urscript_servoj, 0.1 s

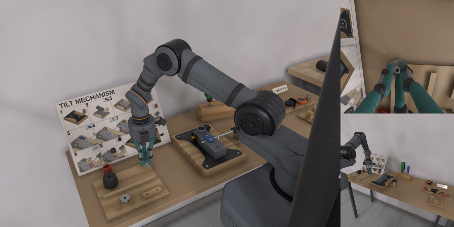R joints -2 -24 61 84 -10 40 -120, 607 192 26, 0 0 -100, -71 -71 -1, 17. Torso joints 827. Base. Camera -222 477 772, 77 -38 -52, -47 -88 -5
servoj([-0.0311, -0.4142, 1.0654, 1.4684, -0.1760, 0.6984, -2.0970])
rq_move(221)
set_torso([0.827])
set_base([0.000, 0.000, 0.0000])

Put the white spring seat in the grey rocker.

servoj([-0.0098, -0.4273, 1.0029, 1.5278, -0.1760, 0.7006, -2.1064])
rq_move(237)
